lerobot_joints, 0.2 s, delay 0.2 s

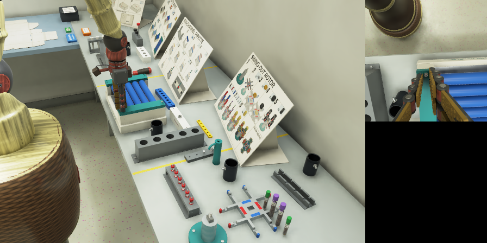R joints -38 15 43 97 0 24 38, 413 298 125, 0 0 -100, -1 100 0, 13. Torso joints 338. Base. Camera 205 -851 886, 31 75 -59, 93 -36 3
{"j1.pos": -37.9, "j2.pos": 15.5, "j3.pos": 43.3, "j4.pos": 97.1, "j5.pos": -0.1, "j6.pos": 23.6, "j7.pos": 37.5, "grip.pos": 10, "t1.pos": 338.1, "forward.pos": 0.0, "left.pos": 0.0, "turn_left.pos": 0.0}

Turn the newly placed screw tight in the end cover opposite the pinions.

{"j1.pos": -38.5, "j2.pos": 15.8, "j3.pos": 43.1, "j4.pos": 96.8, "j5.pos": 0.0, "j6.pos": 24.1, "j7.pos": -19.2, "grip.pos": 10, "t1.pos": 338.1, "forward.pos": 0.0, "left.pos": 0.1, "turn_left.pos": 0.0}
